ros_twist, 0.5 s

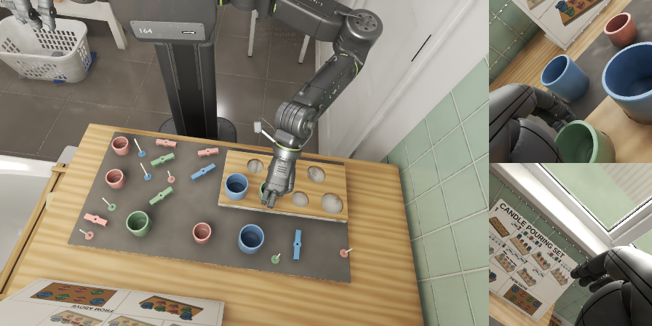R 492 -25 508, 10 -6 -99, 97 -23 11, 81, tips 13 -10 103, 18 89 104, 3 90 105, -11 90 102, -24 88 86. L 544 269 64, 0 0 -100, -96 26 0, 54, tips 13 -6 105, 20 -72 105, 4 -72 105, -8 -34 49, -18 -33 44. Base. Camera 822 157 713, -48 7 -87, 3 100 6

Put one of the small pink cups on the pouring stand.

right_twist: {linear: {x: 0.000, y: 0.000, z: 0.000}, angular: {x: 0.00, y: 0.00, z: 0.00}}
right_gripper: {position: 0.081}
right_thumb: {thumb_x: 0.000, thumb_y: 0.000, thumb_z: 0.000}
right_index: {index_x: 0.000, index_y: 0.000, index_z: 0.000}
right_middle: {middle_x: 0.000, middle_y: 0.000, middle_z: 0.000}
right_ring: {ring_x: 0.000, ring_y: 0.000, ring_z: 0.000}
right_little: {little_x: 0.000, little_y: 0.000, little_z: 0.000}
left_twist: {linear: {x: 0.082, y: -0.140, z: 0.078}, angular: {x: 0.00, y: 0.00, z: 0.00}}
left_gripper: {position: 0.063}
left_thumb: {thumb_x: 0.000, thumb_y: -0.001, thumb_z: 0.002}
left_index: {index_x: 0.000, index_y: 0.002, index_z: 0.000}
left_middle: {middle_x: 0.002, middle_y: 0.002, middle_z: 0.000}
left_ring: {ring_x: 0.000, ring_y: 0.000, ring_z: 0.007}
left_little: {little_x: 0.002, little_y: 0.002, little_z: 0.006}
cmd_vel: {linear: {x: 0.000, y: 0.000}, angular: {z: 0.000}}
